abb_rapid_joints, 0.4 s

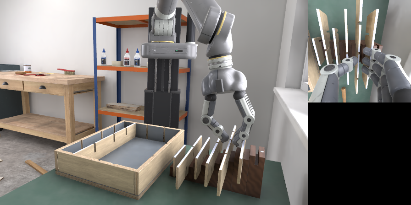R joints -8 67 14 65 -16 49 -70, 745 241 141, 7 20 -98, 30 93 21, 11, tips 0 -17 174, 30 18 177, 0 18 177, -30 17 177. Torso joints 914. Camera 1328 100 332, -98 -11 -19, -11 99 3
MoveAbsJ [-8.0,66.8,13.6,65.2,-15.6,49.1,-70.2], vmax, fine, tool0;
g_MoveTo 10.8;
Set_thumb [0.0,-16.6,174.4];
Set_index [30.3,17.5,177.3];
Set_middle [0.0,17.5,177.3];
Set_ring [-30.3,16.8,177.2];
Set_torso [913.5];

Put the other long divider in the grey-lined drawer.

MoveAbsJ [-7.7,68.1,13.7,65.2,-15.4,47.5,-70.1], vmax, fine, tool0;
g_MoveTo 10.2;
Set_thumb [0.0,-18.2,175.9];
Set_index [30.3,15.2,177.4];
Set_middle [0.0,15.2,177.4];
Set_ring [-30.3,15.0,177.3];
